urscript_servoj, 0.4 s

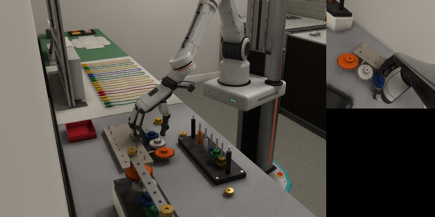R joints -17 26 108 -67 29 78, 690 130 837, 2 -1 -100, 95 -31 3, 65, tips 21 23 177, 30 109 178, 5 110 178, -17 110 173, -39 113 155. Torso joints 459. Base. Camera 1369 1073 1452, -56 -72 -40, -78 63 -3
servoj([-0.3022, 0.4481, 1.8855, -1.1622, 0.5018, 1.3680])
rq_move(134)
set_thumb([0.021, 0.023, 0.177])
set_index([0.030, 0.109, 0.178])
set_middle([0.005, 0.110, 0.178])
set_ring([-0.017, 0.110, 0.173])
set_little([-0.039, 0.113, 0.155])
set_torso([0.459])
set_base([0.000, 0.000, 0.0000])

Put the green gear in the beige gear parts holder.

servoj([-0.3037, 0.4212, 1.8792, -1.1096, 0.5239, 1.2991])
rq_move(132)
set_thumb([0.022, 0.024, 0.177])
set_ring([-0.017, 0.111, 0.173])
set_little([-0.039, 0.114, 0.155])
set_base([0.000, 0.000, -0.0002])
